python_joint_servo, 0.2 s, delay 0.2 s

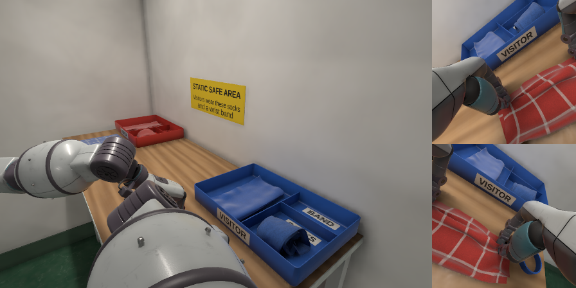R joints 51 46 -87 123 11 -78 87, 479 -92 22, -2 0 -100, 100 -3 -2, 0, tips 22 49 153, 32 64 154, 6 61 154. L joints 11 31 -37 122 4 -77 43, 492 105 21, 0 0 -100, -100 6 0, 0, tips 20 -56 152, 29 -65 155, 6 -60 152. Torso joints 570. Base. Camera 283 -411 477, 54 76 -36, 82 -58 1
right.servo_j([0.894, 0.803, -1.518, 2.138, 0.199, -1.362, 1.514])
right.gripper.move(0.000)
right.move_thumb(0.022, 0.049, 0.153)
right.move_index(0.032, 0.064, 0.154)
right.move_middle(0.006, 0.061, 0.154)
left.servo_j([0.200, 0.539, -0.639, 2.124, 0.065, -1.349, 0.748])
left.gripper.move(0.000)
left.move_thumb(0.020, -0.056, 0.152)
left.move_index(0.029, -0.065, 0.155)
left.move_middle(0.006, -0.060, 0.152)
torso.move(0.570)
base.move(0.000, 0.000, 0.000)

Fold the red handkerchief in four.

right.servo_j([0.906, 0.817, -1.514, 2.176, 0.204, -1.358, 1.482])
right.move_thumb(0.025, 0.079, 0.140)
right.move_index(0.029, 0.047, 0.146)
right.move_middle(0.007, 0.052, 0.149)
left.servo_j([0.207, 0.540, -0.630, 2.164, 0.087, -1.397, 0.744])
left.move_thumb(0.025, -0.084, 0.138)
left.move_index(0.029, -0.042, 0.145)
left.move_middle(0.007, -0.054, 0.149)
